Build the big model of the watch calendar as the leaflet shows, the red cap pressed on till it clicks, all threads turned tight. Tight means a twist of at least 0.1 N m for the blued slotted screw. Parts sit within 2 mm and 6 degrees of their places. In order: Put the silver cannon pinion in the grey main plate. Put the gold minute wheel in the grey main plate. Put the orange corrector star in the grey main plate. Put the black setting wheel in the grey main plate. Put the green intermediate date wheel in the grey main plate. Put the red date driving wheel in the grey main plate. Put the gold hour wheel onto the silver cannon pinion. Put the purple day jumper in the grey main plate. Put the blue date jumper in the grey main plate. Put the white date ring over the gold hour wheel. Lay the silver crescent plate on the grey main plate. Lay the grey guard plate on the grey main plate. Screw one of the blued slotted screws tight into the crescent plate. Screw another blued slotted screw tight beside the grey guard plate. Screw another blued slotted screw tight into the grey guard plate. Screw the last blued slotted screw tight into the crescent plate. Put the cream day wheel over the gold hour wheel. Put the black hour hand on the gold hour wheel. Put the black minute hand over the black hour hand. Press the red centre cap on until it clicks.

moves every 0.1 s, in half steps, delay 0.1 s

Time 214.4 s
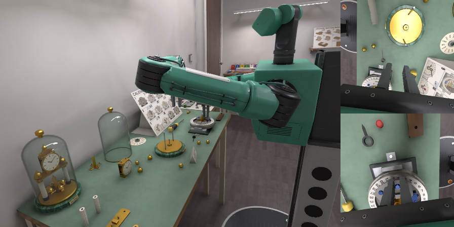C520 R549621553500600500591500458011e622581610 L504583495500600500409500542024e487526403

R477498459
R489498462
R509498482
R523500508
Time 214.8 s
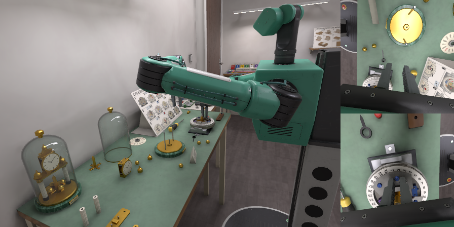C520 R547621548501600500591500458012e615583608 L504583496500600500409500542024e487527404

R526498529
R516498529
R497498512e498492501
R480498483
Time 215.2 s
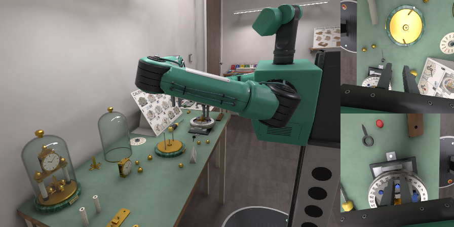C520 R549621553500600500591500458011e622581610 L504583495500600500409500542024e487526403

R477498461
R490498465
R510498484
R523498508
